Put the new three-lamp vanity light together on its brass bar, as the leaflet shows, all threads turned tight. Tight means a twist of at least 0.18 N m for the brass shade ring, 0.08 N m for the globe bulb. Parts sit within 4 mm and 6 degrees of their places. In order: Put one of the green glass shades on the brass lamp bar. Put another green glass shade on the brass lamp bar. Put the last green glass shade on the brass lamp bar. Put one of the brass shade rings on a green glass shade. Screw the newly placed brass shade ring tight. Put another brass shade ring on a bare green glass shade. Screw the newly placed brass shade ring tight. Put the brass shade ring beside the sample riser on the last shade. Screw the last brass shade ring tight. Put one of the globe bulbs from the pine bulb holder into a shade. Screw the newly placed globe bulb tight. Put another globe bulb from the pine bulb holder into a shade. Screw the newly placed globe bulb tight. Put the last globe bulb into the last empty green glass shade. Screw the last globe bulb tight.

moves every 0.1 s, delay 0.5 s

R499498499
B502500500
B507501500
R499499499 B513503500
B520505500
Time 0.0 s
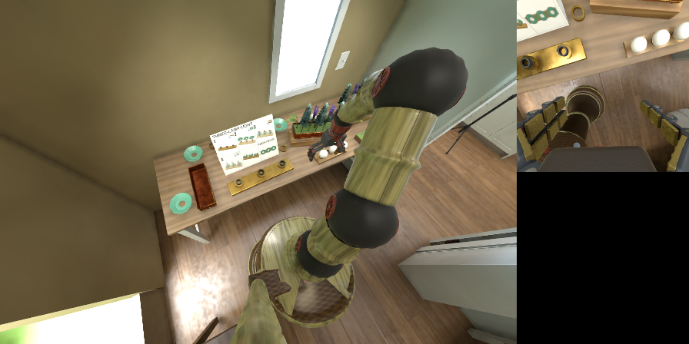C562 R587693374500600499598501521132e564546308

B526506500
B531506500
B535507499
B537508499
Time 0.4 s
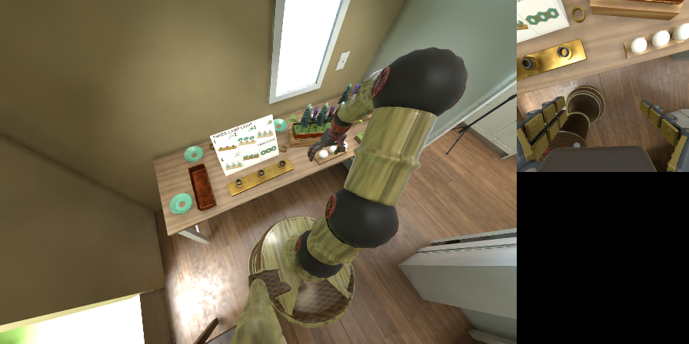C562 R587693375499600499598501521132e564546309

B538508500
B538508500
B537508500
B533507500
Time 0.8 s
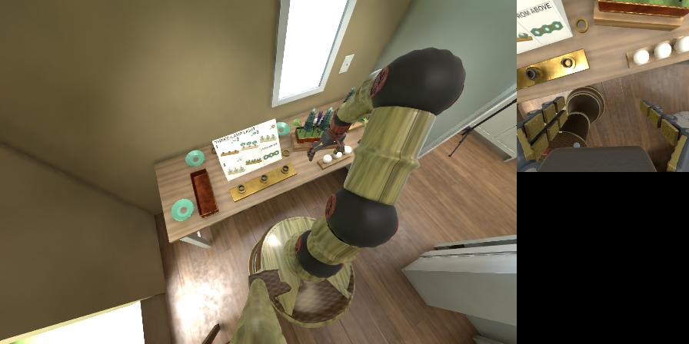C562 R587693375500600499598501521132e565546307

B529506500
B524505500
B518504500
B511502500
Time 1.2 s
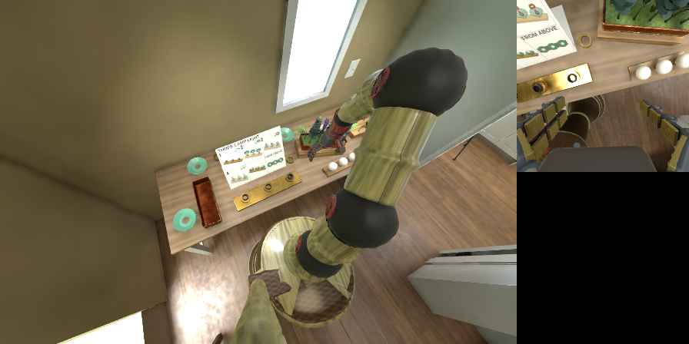C562 R587693374500600499598501521132e565546306

hold
hold
hold
R499500500
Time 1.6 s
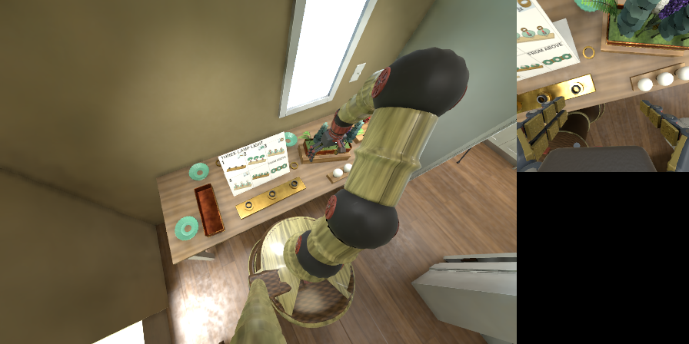C562 R588693373500600499598501520132e565546306

R498505501e500509505
R498512500e500515503
R499518499e500521503
R500521499e501523504
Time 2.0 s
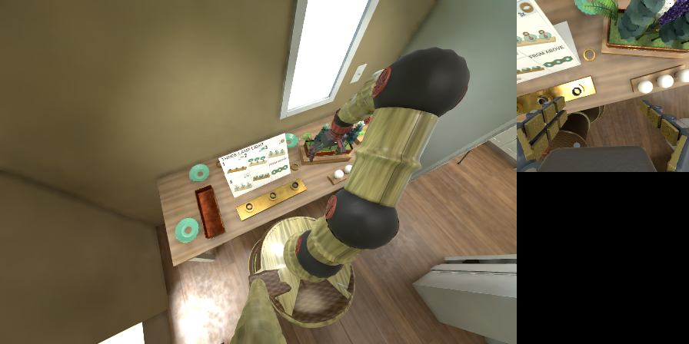C562 R588693373500600499598501520132e564546307

R500524498e501525505
R499523498e501525505
R499521498e500523503
R499519499e500522503
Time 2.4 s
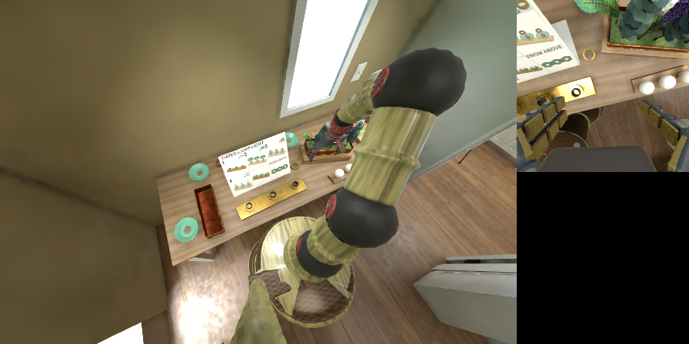C562 R587694374500600499598501521132e564545308

R499517499e500522502
R499518499e500522502
R499519499e500523503
R499518498e500522503
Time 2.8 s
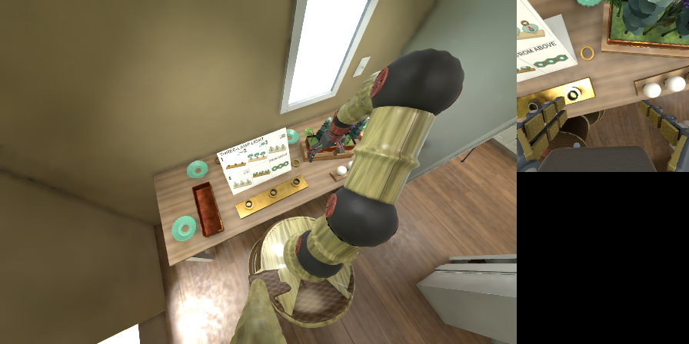C562 R587695374499600499598501521132e564546309

R499517499e500521502
R500518499e500522503
R499518499e500522503
R499518499e500521503
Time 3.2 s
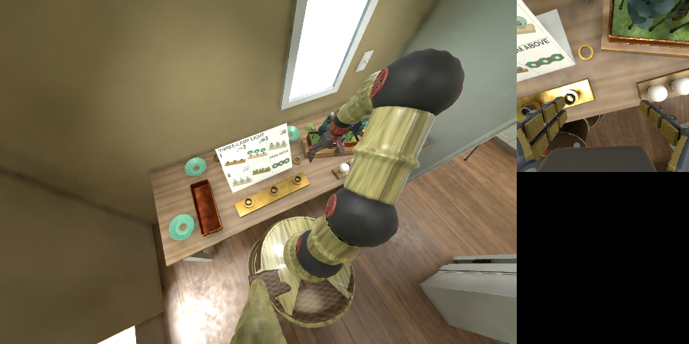C562 R587695374500600499598501521132e564546309

R499517499e500521502
R500518498e500522502
R500517498e500521501
R499513498e499519500
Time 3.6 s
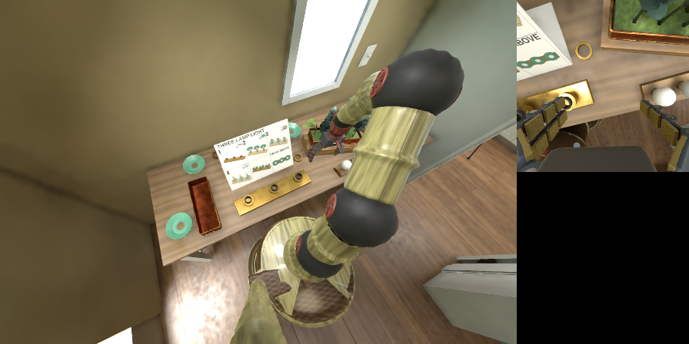C562 R587695374500600499598501521132e565546309

R499506499e499513500
hold
hold
hold
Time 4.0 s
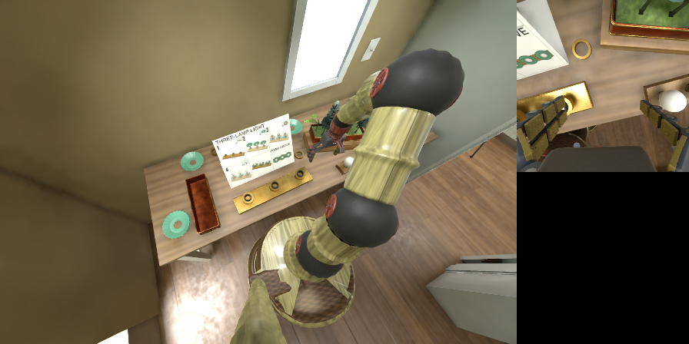C562 R587695374500600499598501521132e564546309

hold
hold
R499483499500500500460
R498466499500500500460
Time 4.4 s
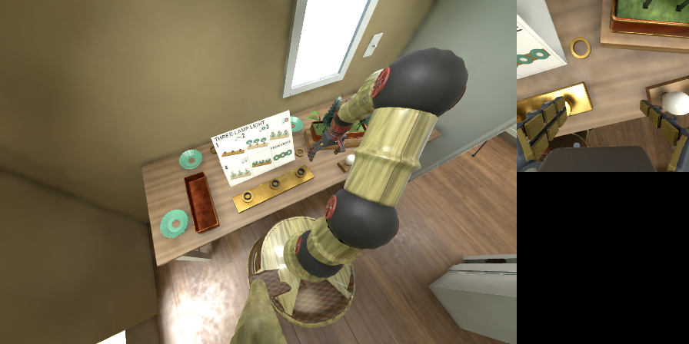C562 R587693374500600499598501521132e564546308

R496451501500500500460
R493446502
R489443507500500500460
R485445510500500500460
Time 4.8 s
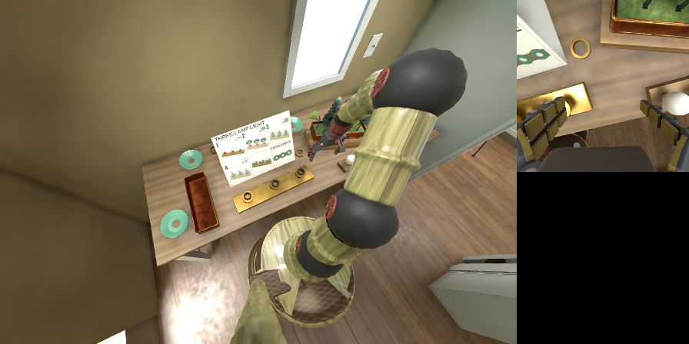C562 R587693374499600499598501521132e564546308

R479449514499500500460
R473454519499500500460
R466464525499500500460
R460473530500500501460
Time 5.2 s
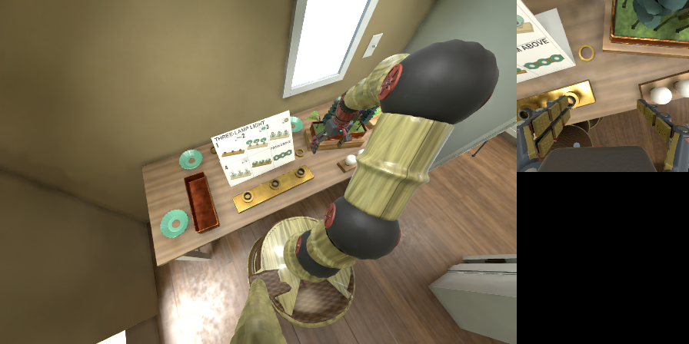C562 R586673375500600499598501521120e560539299

R458481535500499501460
R460487537500499500464
R464490541501497499500
R469491545501495499500
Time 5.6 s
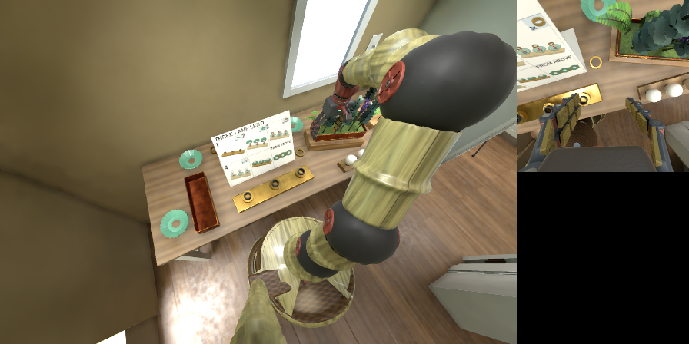C562 R576652383500600499598500521084e555535293

R475493549502494499500
R481496552502494498500
R487501553502494498500
R492507552502494498500
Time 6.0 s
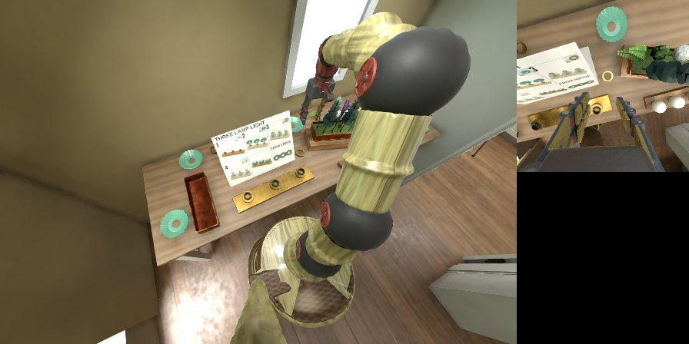C562 R560645398501600498598499522047e551537300

R496521546502494498500
R497534538502494498500
R498546528502494498500
R499551521503494498500
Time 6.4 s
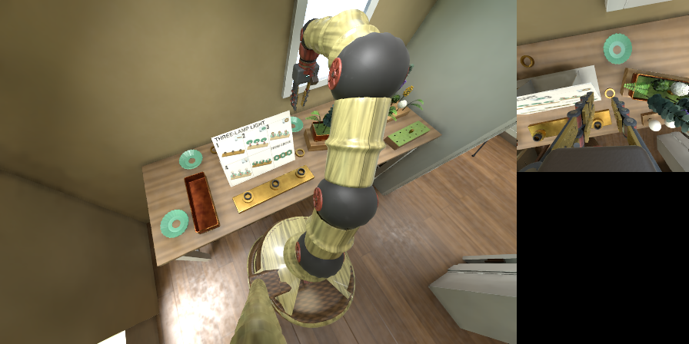C562 R550643419504600500595496530034e547544315

R500554514503494498500
R500554510503494498500
R501555506502494498500
R501554504502494498500
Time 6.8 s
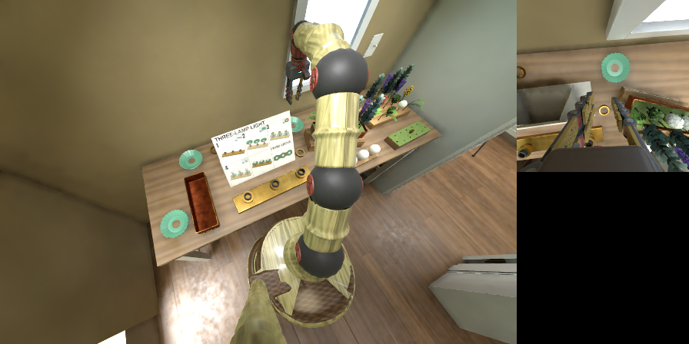C562 R548654438507600501592493538034e545558332

R501549502502495498500
R501543500502496498500
R502534499502497499500
R501525499
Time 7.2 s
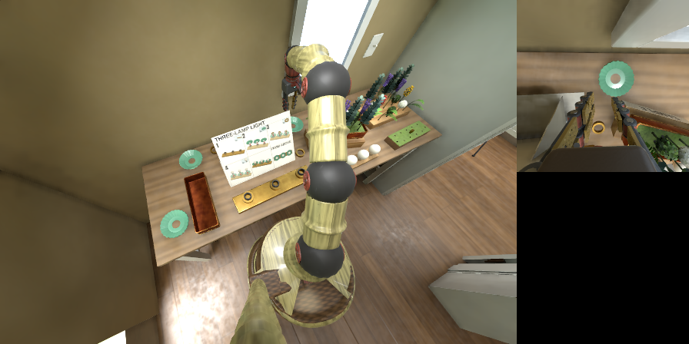C562 R548677444510599504588490545034e544569341

R501513499501499500500
hold
hold
hold
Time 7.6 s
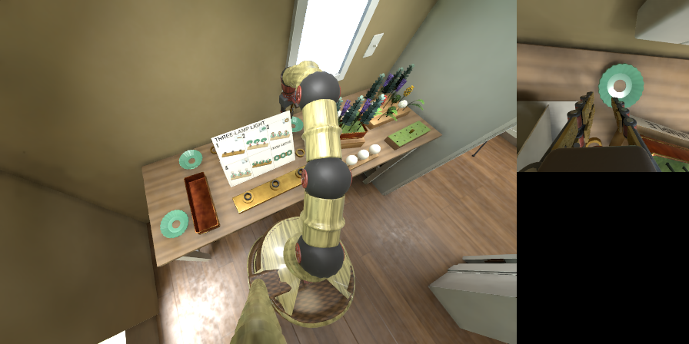C562 R548698445512599506585487551034e543578347

hold
hold
R500498498
R500497498
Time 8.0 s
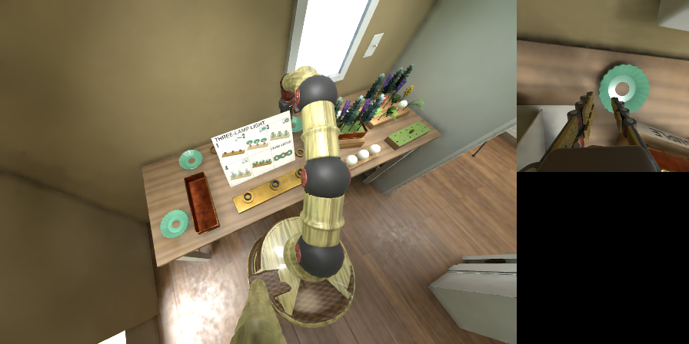C562 R548703446512599507584486552034e543582349

hold
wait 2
R501509501
R502521503
R503530503
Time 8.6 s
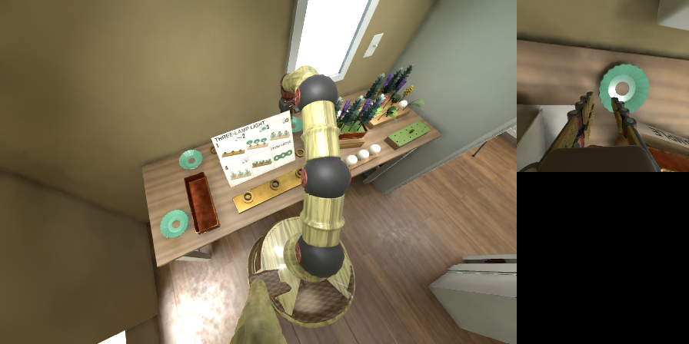C562 R548703445512599507584486552034e543581348

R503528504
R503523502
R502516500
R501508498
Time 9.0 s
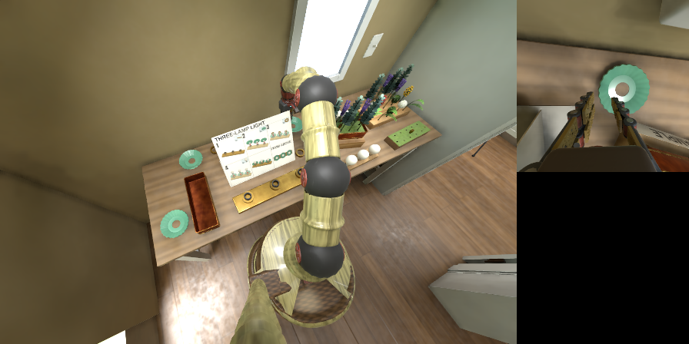C562 R549705446512599507584486552034e543582349

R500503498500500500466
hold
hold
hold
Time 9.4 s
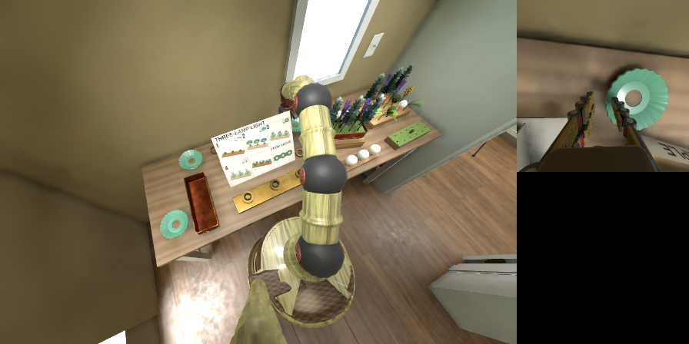C562 R550717448512599507584486552034e544591353

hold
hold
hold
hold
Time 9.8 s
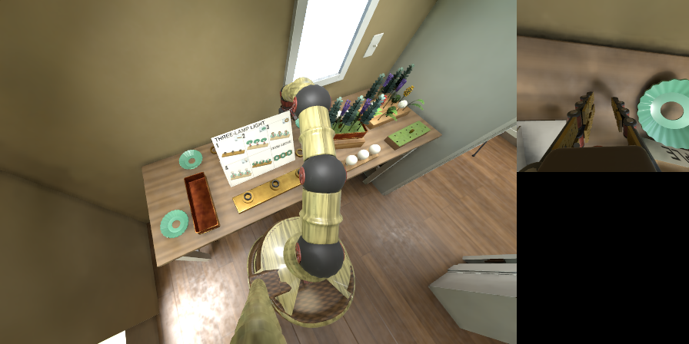C562 R550719448512599507584486552034e544592354

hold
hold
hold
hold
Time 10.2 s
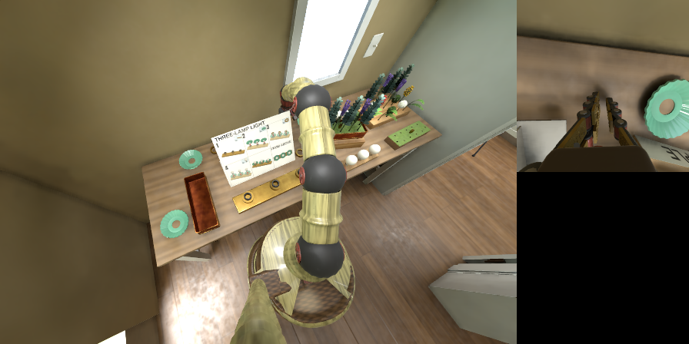C562 R550719448512599507584486552008e544592354

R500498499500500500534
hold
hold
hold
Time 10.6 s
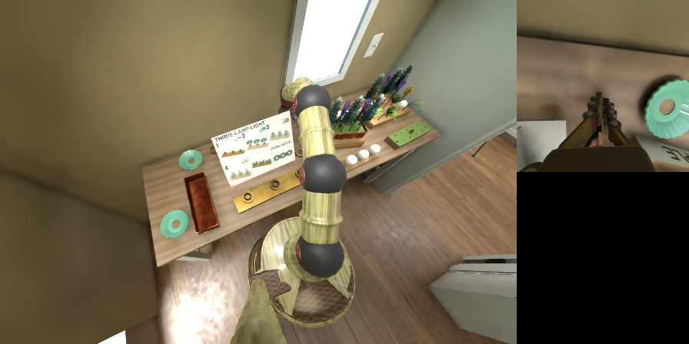C562 R550719448512599507584486552000e544592354

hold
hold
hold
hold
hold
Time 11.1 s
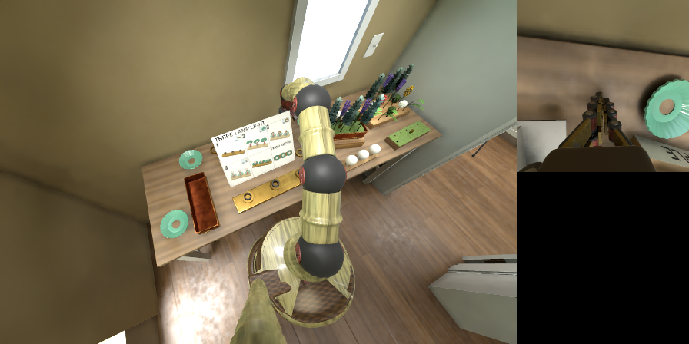C562 R550719448512599507584486552002e544592354

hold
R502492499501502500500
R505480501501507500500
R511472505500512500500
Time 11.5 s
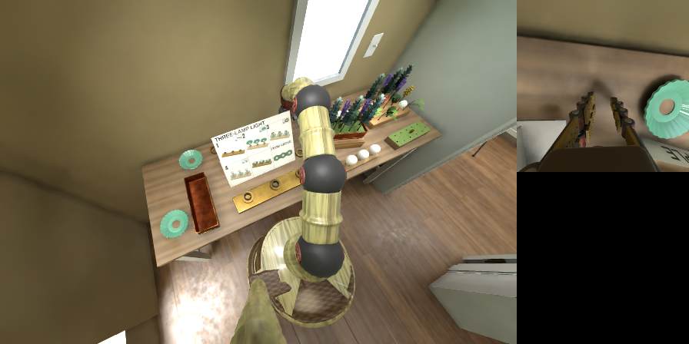C562 R550719448512599507584486552034e544592354

R519473508500516500500
R525479511500518500500
R529483513500518500500
R530488514500513500500
R531494514500506500500
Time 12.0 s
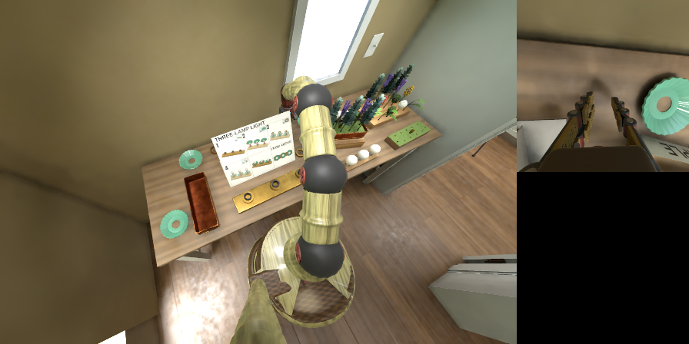C562 R551715448512599507586486548034e544590353

R526502511
R517510506
R508511502
R502505500
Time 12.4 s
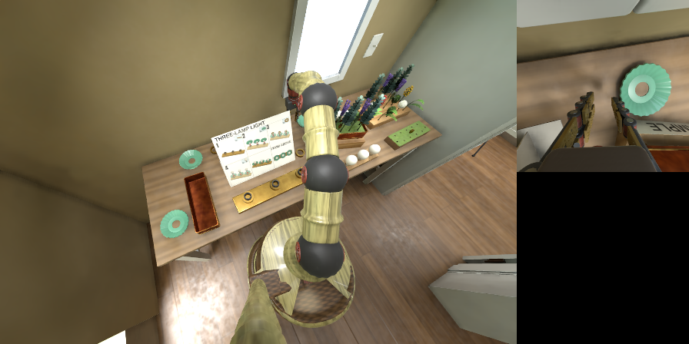C562 R560706453514599504596486526034e549592355

hold
hold
hold
hold
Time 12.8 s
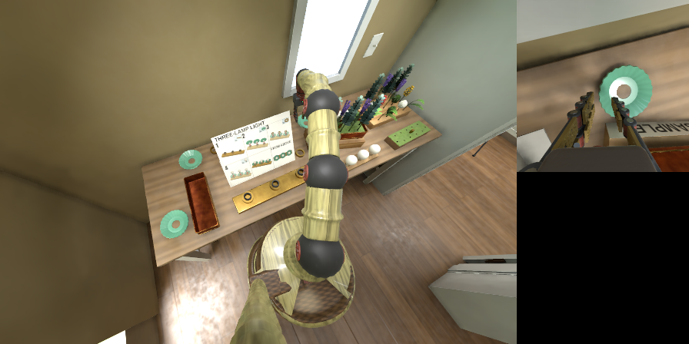C562 R571707458513599503597486521034e554600358

hold
R498498498
hold
hold
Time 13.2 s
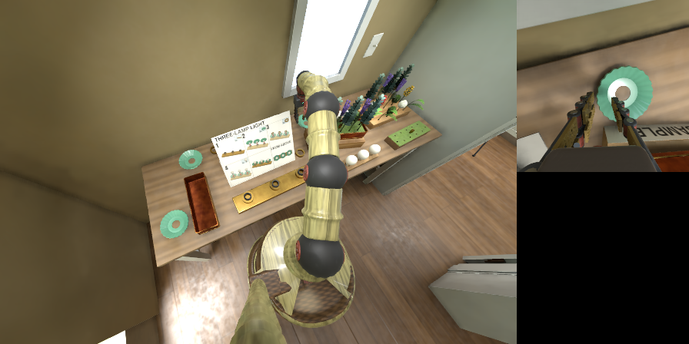C562 R572709458514599503597486521034e554601358

hold
R500509499
R501519499
R501523498
R502516499
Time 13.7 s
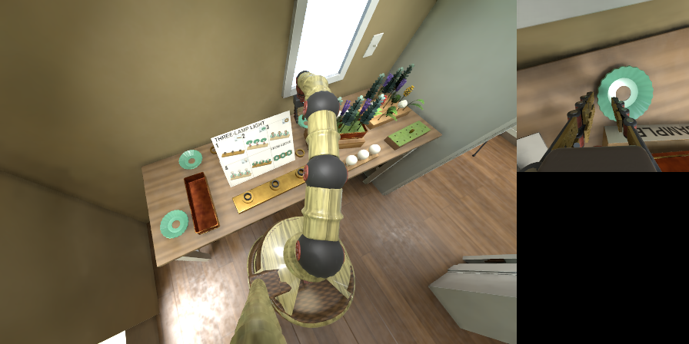C562 R572709458514599503597486521034e554601358

R501508498
hold
hold
R499498498500500500466
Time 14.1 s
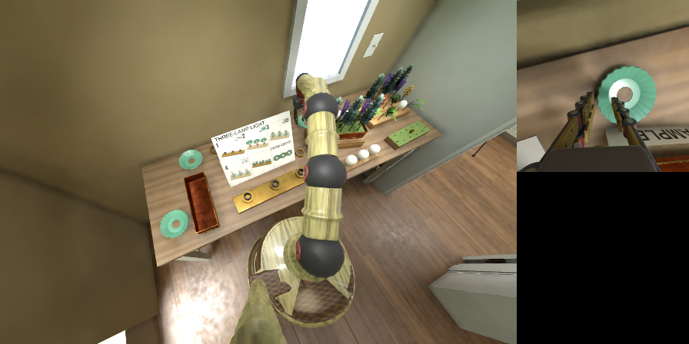C562 R572714459514599503597486521034e554604359

hold
hold
hold
hold
